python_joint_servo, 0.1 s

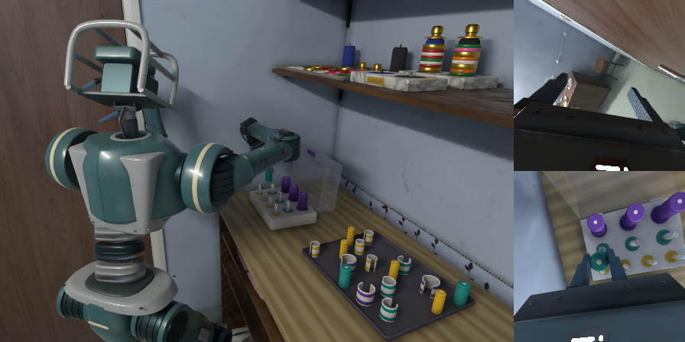R joints 93 25 -93 72 -112 94 100, 613 -205 164, 26 -34 -90, -80 -60 0, 30. L joints 68 -15 -1 115 44 110 107, 243 330 451, -49 75 -44, 45 -22 -87, 110. Torso joints 344. Base. Camera -659 -573 667, 88 30 -36, 32 -95 1
right.servo_j([1.626, 0.431, -1.626, 1.257, -1.956, 1.632, 1.738])
right.gripper.move(0.030)
left.servo_j([1.179, -0.267, -0.010, 2.003, 0.761, 1.926, 1.868])
left.gripper.move(0.110)
torso.move(0.344)
base.move(0.000, 0.000, 0.000)

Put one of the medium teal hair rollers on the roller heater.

right.servo_j([1.610, 0.443, -1.632, 1.231, -1.967, 1.602, 1.710])
right.gripper.move(0.026)
